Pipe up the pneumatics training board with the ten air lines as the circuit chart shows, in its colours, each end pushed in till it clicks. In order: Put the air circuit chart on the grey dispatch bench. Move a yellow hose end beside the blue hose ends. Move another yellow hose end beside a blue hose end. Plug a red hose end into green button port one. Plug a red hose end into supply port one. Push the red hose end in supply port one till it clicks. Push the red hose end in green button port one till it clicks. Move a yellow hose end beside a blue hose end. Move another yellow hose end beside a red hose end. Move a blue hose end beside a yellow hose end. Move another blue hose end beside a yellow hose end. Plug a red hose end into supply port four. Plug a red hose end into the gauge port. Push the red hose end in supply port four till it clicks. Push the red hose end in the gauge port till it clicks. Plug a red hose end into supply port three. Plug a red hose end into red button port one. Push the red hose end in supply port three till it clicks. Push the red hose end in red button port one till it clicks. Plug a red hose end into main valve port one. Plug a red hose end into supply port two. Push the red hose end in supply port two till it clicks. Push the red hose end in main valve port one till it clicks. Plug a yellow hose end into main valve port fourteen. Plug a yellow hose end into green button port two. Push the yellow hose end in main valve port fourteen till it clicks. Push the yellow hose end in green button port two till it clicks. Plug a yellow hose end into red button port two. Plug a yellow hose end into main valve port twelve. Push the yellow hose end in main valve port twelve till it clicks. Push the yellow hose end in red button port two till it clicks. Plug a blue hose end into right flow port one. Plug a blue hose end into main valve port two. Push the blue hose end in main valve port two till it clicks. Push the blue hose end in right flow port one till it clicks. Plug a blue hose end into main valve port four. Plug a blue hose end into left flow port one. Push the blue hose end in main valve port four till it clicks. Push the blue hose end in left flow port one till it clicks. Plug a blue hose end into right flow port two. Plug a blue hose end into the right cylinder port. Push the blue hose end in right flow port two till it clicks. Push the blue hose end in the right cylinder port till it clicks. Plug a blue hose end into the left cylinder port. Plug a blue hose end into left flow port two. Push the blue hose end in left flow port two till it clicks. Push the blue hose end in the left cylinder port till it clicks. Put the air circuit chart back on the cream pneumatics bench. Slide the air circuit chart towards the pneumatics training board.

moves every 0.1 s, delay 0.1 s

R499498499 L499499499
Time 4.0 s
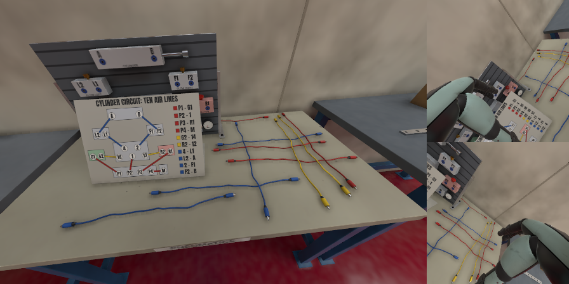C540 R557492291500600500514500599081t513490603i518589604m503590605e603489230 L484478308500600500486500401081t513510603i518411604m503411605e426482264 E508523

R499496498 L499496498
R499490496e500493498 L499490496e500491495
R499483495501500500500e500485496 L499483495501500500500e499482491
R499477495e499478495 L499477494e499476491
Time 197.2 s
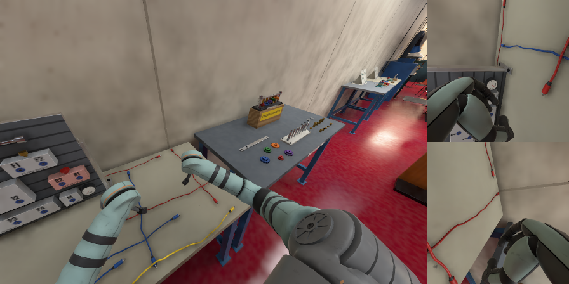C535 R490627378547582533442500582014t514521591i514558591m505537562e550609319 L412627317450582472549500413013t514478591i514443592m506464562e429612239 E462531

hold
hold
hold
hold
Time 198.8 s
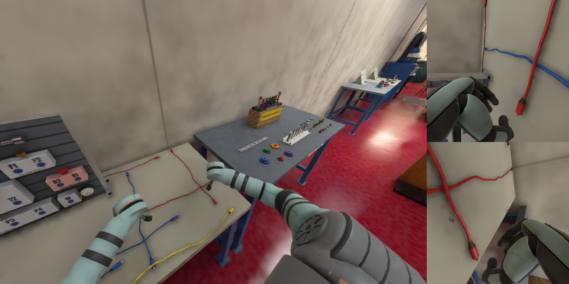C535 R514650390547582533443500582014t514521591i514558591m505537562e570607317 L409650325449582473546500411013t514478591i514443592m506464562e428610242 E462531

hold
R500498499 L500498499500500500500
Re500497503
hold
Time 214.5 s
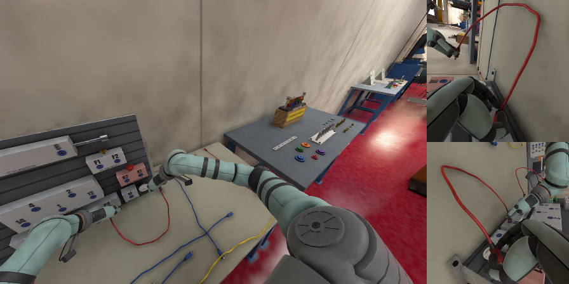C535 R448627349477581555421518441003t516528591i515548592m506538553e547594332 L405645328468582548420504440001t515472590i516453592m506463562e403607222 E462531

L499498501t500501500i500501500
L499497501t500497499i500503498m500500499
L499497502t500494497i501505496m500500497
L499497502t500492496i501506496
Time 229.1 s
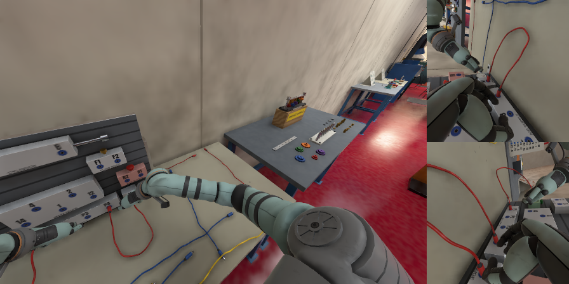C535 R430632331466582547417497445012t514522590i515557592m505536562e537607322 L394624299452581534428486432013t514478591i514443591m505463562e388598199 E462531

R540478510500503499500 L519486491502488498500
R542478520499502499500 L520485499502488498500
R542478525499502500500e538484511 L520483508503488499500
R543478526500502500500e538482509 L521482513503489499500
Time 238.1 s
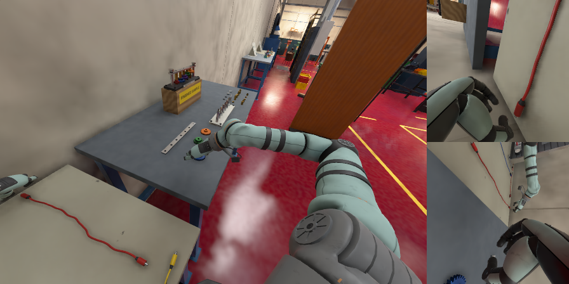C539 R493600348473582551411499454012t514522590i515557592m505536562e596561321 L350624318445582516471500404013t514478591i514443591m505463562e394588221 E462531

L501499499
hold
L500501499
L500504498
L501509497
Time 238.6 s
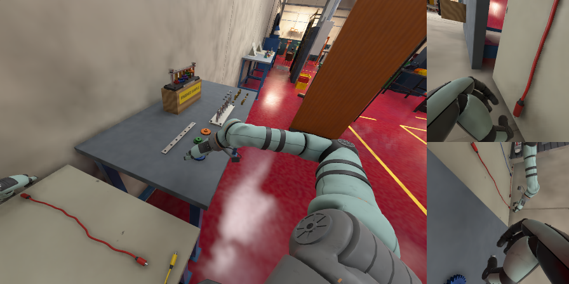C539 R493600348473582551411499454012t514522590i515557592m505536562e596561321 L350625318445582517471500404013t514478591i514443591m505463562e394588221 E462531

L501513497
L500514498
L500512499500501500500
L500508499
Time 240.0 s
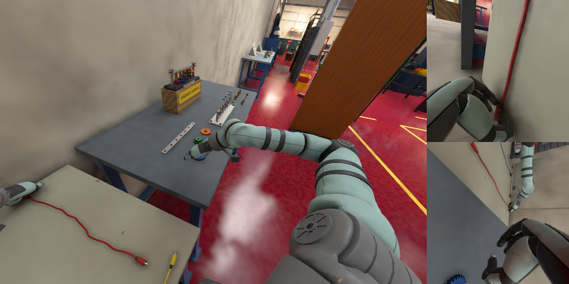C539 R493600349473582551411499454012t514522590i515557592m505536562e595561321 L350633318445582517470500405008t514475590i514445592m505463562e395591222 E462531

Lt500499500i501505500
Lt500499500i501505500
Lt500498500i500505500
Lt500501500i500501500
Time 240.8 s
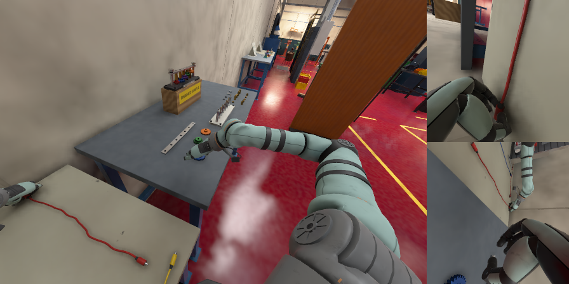C539 R493600349473582551411499454012t514522590i515557592m505536562e595561321 L350633317445582517470500405003t515473590i515451591m505463561e396591222 E462531

R498498498500503500500 L501488497501499500500t500495499i501505498m500500497
R495498497500508500500 L503483495501498500500t500498500i500503499
R490498495500513500500 L505480491500497500500m500500497
R485498494500518500500 L507479488500496500500m500500497
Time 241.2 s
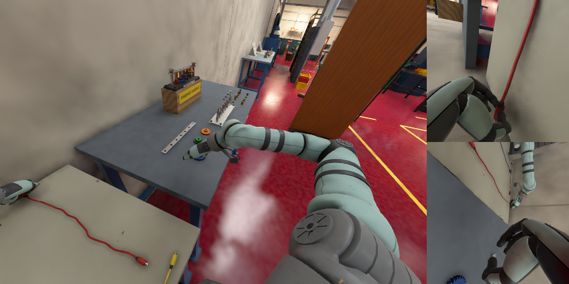C539 R492600348478582552408499462012t514522590i515557592m505536562e593563323 L351628316445582516472500404003t515473590i515451591m505463557e394590218 E462531

R482497494500522500500 L508478486500495500500t500497499
R481497494501524500500 L509479485500494499500t500496498i501504498
R480497494501525500500 L509480485500492499500t500495498i501505498m500499498
R480497494500526500500 L510483484500490500500
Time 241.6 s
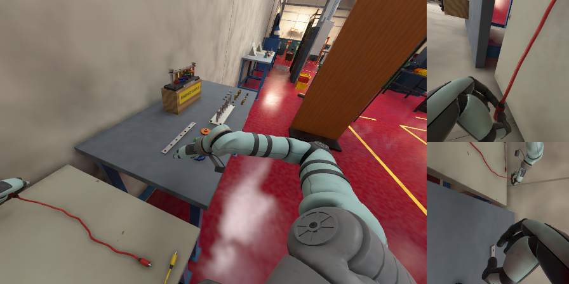C539 R484600346497582557400500495012t514522590i515557592m505536562e579572329 L355619310444582512480501402003t515473590i515451591m505463555e392591212 E462531

R480497494500526500500 L511485482499488500500t501494498i501506497
R480497494500525500500 L512487481499486500500t501493497i501507496
R480497494500525499500 L513489480500485500500m500500499
R481498494500525499500 L513490480500485499500t501492497i502508496
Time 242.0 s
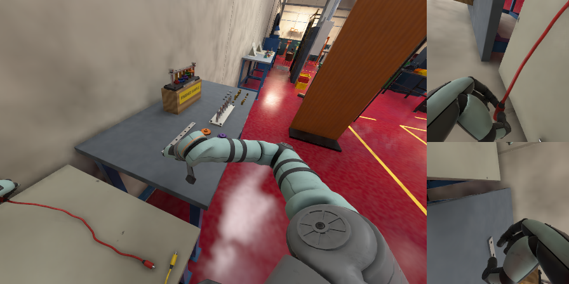C539 R476599344518583553406499533012t514522590i515557592m505536562e557578333 L360613302442582501499500400003t515472590i515452591m505462553e392594207 E462531

R481498494501526499500 L513489481500485499500
R480498494500526499500 L513489481499484500500
R480497494500525499500e452486498 L513489480499484500500
R481497495500524500500e456463502 L513489480499484500500
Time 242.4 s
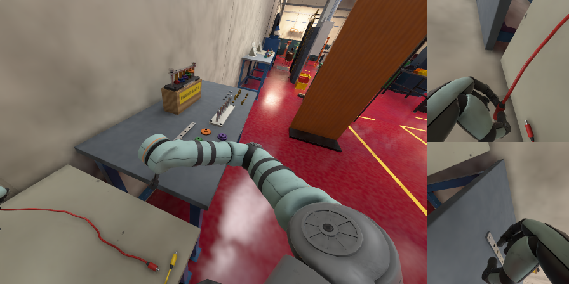C539 R469599342536582544422500563012t514522590i515557592m505536562e539579333 L365610294444582489520501402003t515472590i517452592m505462552e394596207 E462531

R482497495500523500500e460450502 L512490481499485500500
R484497495500522500500e462449497 L511491483499486500500
R488496497500519501500e468460493 L510492486499488500500
R492497498500513501500e480477493 L508494490499492500500
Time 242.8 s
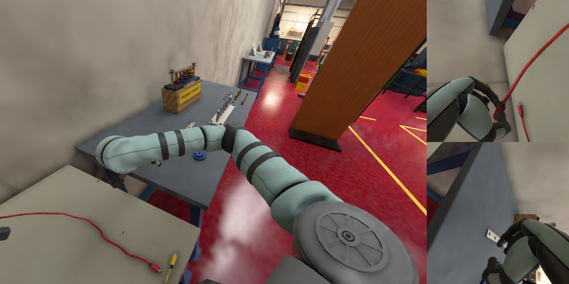C539 R460598340551581528452500588012t514522590i515557592m505536562e518555332 L370605285448582476543501410003t515472590i517452592m505462552e399602209 E462531

R496498498499507501500e489490496 L505496495499495500500e507506507
L503497498t501494498i500507497
Lt501496499i499504498
Lt501497499m500500501
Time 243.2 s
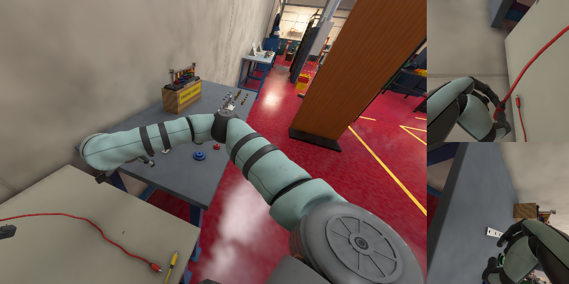C539 R459598340553582522461500592012t514522590i515557592m505536562e516552331 L371604283450582472548500413003t515472590i516452592m505462552e401603211 E462531

hold
Lm500500502
hold
R503498500 L502498501
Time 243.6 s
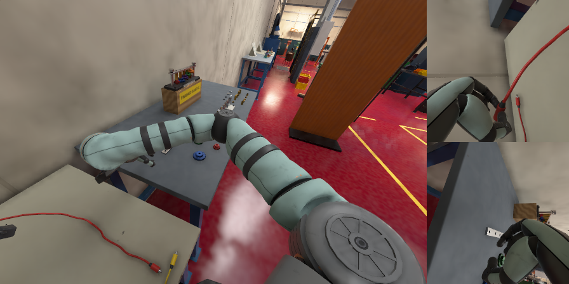C539 R459598340553582522461500592012t514522590i515557592m505536562e516552331 L371604283450582472548500413003t515473591i515452592m505462553e401603211 E462531

L503498501
hold
hold
hold
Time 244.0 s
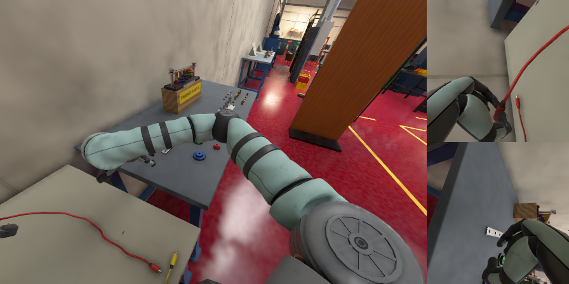C539 R459598340553582522461500592012t514522590i515557592m505536562e516552331 L372604283450582472548500412003t515473591i515452592m505462554e401603211 E462531

Re499508499
Re500516499
Re500521499
Re500519499
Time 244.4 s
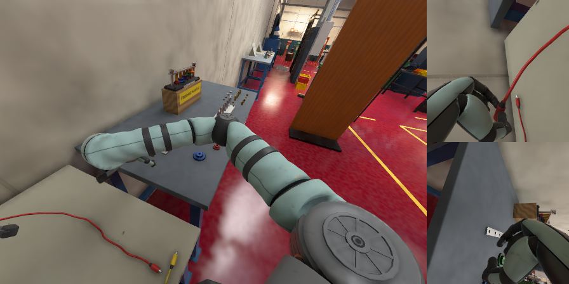C539 R459598340553582522461500592012t514522590i515557592m505536562e516556332 L372605283450582472548500413003t515473591i515452592m505462554e401603211 E462531

hold
hold
hold
B497501501
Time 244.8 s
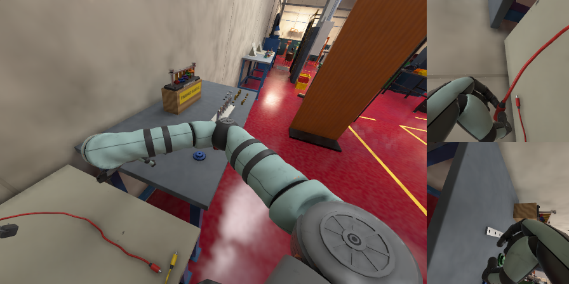C539 R459598340553582522461500592012t514522590i515557592m505536562e517558331 L372604283450582472548500413003t515473591i515452592m505462554e401603211 E462531

B489506504
B478511507
B467516510
B458521514
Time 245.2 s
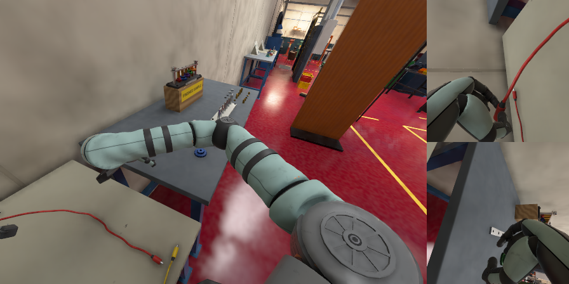C539 R460598339553582522461501592012t514522590i515557592m505536562e517557329 L372604282450582472548499412003t515473591i515452592m505462554e401603209 E462531

B451525516
B446526517
B444527518
B444528519
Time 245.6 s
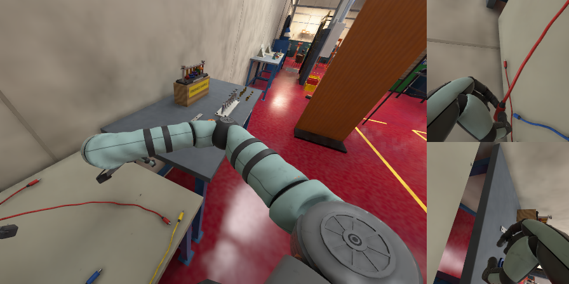C539 R459598340553582522461500592012t514522590i515557592m505536562e517558331 L372604283450582472548500413003t515473591i515452592m505462554e401604211 E462531

B446527518
B451524516
B458521514
B466516511
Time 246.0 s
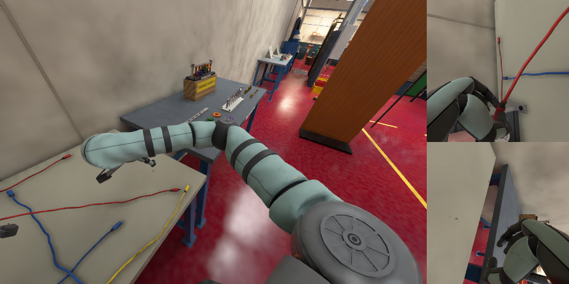C539 R459598341553582523461500592012t514522590i515557592m505536562e516559333 L372604284450582472549500413003t515473591i515452592m505462554e401604213 E462531

Lt499496498 B477511507
B489506504
hold
hold
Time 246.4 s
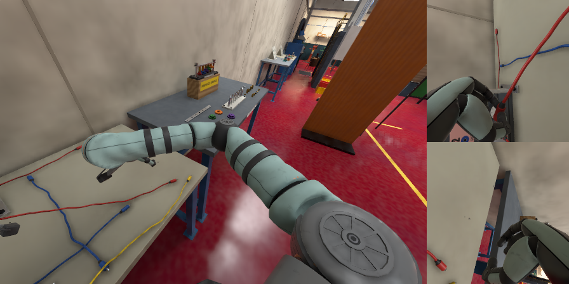C539 R459598341553582523461500592012t514522590i515557592m505536562e516559333 L371604284450582472548500413003t514473590i515452592m505462554e400603213 E462531

hold
hold
hold
hold
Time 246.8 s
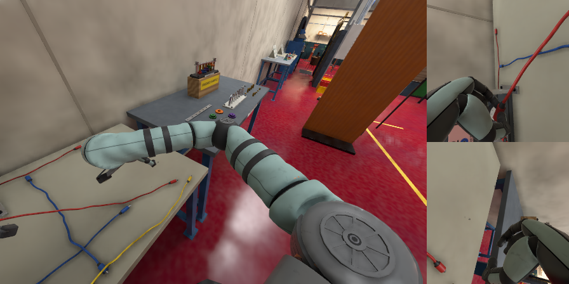C539 R459598340553582522461500592012t514522590i515557592m505536562e517558331 L372604283450582472548500412003t514473590i515452592m505462554e401604211 E462531

hold
hold
hold
hold
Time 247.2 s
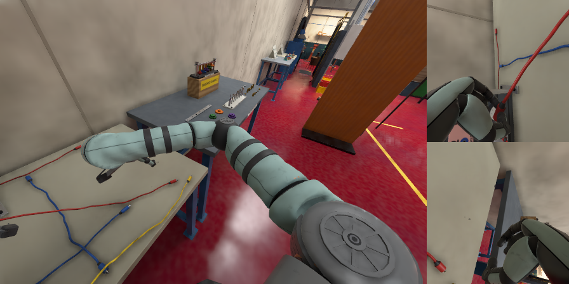C539 R459598340553582522461500592012t514522590i515557592m505536562e517558331 L372604283450582472548500413003t514473590i515452592m505462554e401603211 E462531

R502494498e499488499 L502494499e504500503
R502487498e498462497 L502487499e513498506
R502479498e498446492 L502479499e519491507
R502473498500500501500e498445488 L502473498501500501500e521485508
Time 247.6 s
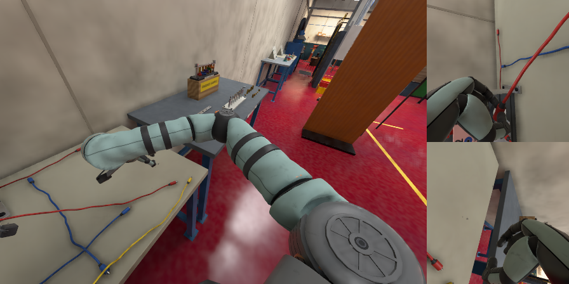C539 R458597341553582523461500592012t514522590i515557592m505536562e516552332 L371604284450582472548500413003t514473590i515452592m505462554e403606213 E462531

R501470498500500501500e498450487 L502470498e522483510
R501473499e498460488 L501474499e518481508
R501478501e499469490 L501479501t501495498i501505498m500500499e514480505
R500482501e499475491 L500482501t501496498i501504498e513481504
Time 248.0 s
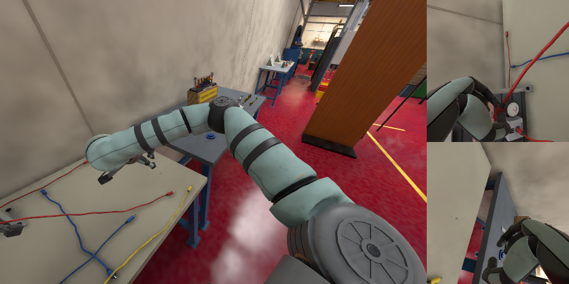C536 R454597346552582523460499592012t514522590i515557592m505536562e510540332 L367603289450582473549501413003t514473590i515452592m505462554e408611222 E462531

R500482500e498475491 L500482500e515482505
R501483499e497475491 L501483499499500500500e517483505
R501488499e496479491 L502489499t500496499m500500501e518485504
R501496499499500500500e496489494 Le515494505
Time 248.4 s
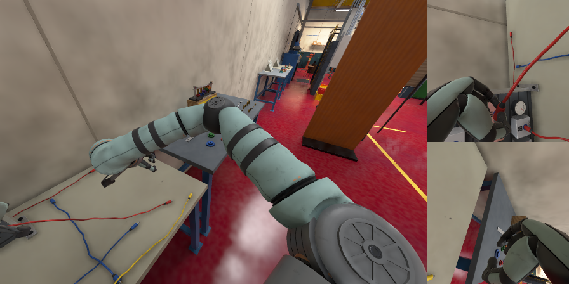C535 R451601350552582523460500592012t514522590i515557592m505536562e506537331 L364607293450582472549500413003t515473590i516452592m505462554e414613228 E462531

L501499500
hold
hold
hold
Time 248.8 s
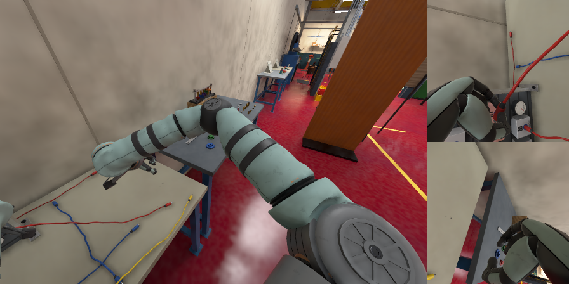C535 R451602350553582522460501592012t514522590i515557592m505536562e506536330 L364608293450582472549499413003t514473591i516452592m505462554e416613229 E462531

hold
hold
L501498499
hold
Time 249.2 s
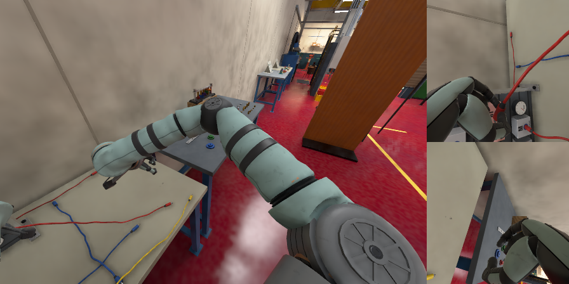C535 R451601350552582522460500592012t514522590i515557592m505536562e506536330 L364608293450582472549500413003t514473591i516452592m505462554e416613229 E462531

R501499500
R502504499
R503511498501499500500
R504523497501498500500
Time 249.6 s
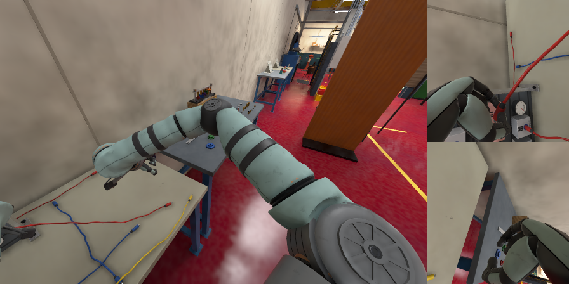C535 R451604350553582523460500592012t514522590i515557592m505536562e506538331 L364608293450582472549500413003t514473591i516452592m505462554e416613229 E462531

R505534496500497500500
R506542496500497500500
R508547496500497500500
R508549495500496500500
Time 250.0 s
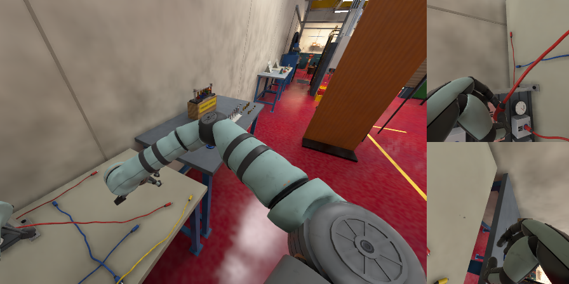C535 R453620349552582525457500590012t514522590i515557592m505536562e505546331 L364608293450582472549500413003t514473591i516452592m505462554e416613229 E462531

R508549495500496501500
R507545496500497501500
R507541496501497501500
R506531496501497501500
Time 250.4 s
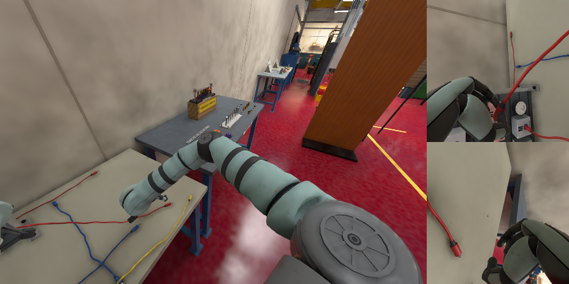C535 R456644347551582528452500587012t514522590i515557592m505536562e504563330 L364608293450582472549500413003t514473591i516452592m505462554e416613229 E462531

R504520498
R502510498500499500500
hold
hold
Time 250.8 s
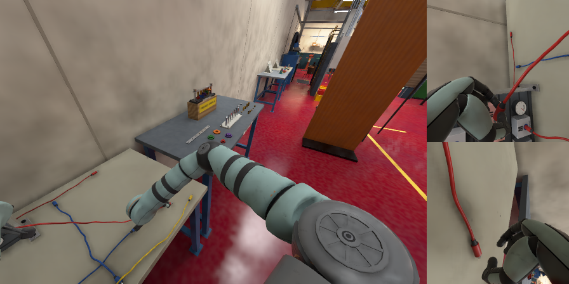C535 R457650347550581529450499587012t514522590i515557592m505536562e504568330 L364608293450582472549500413003t514473591i516452592m505462554e416613229 E462531

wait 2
R501502500
R501507500499501500500
R500511499
R500513499500501501500
